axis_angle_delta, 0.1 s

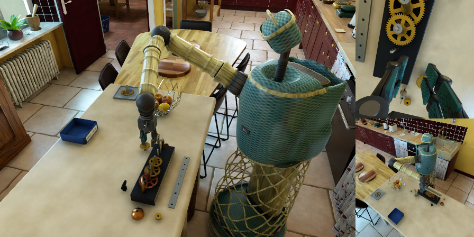R 655 -189 148, 1 0 -100, 73 -68 1, 37. Base. Camera 990 737 1037, -38 -70 -61, -88 48 0

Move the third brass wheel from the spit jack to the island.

position: 0.4 4.9 1.7; rotation: 1.00 -0.06 -0.04 0.4
base: 0.0 0.0 0.0
